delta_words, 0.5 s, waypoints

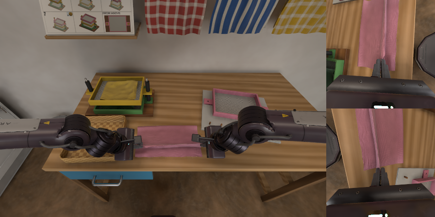R 170 545 303, -14 89 43, 0 -43 90, 2. L -100 545 296, 40 82 40, 0 44 -90, 2. Base. Head 0 47. Camera 595, 0 73 68, 100 0 0

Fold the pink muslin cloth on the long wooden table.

R right 2 down 19 near 19 tipaway 2 close 2 L left 2 down 18 near 18 tipaway 2 ccw 2 tipleft 4 close 2
